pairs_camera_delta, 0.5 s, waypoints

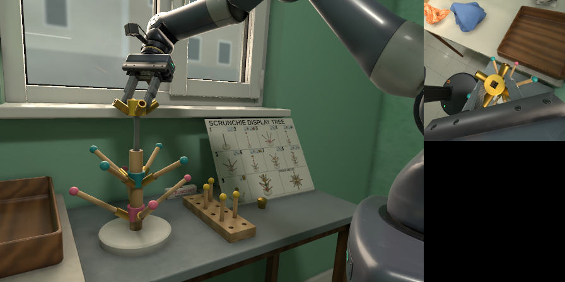R -168 -90 630, -20 88 -43, -96 -9 26, 43. Camera 357, 5 -98 -17

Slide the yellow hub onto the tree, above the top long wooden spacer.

position x=-3 y=+69 z=+13 grip=-9
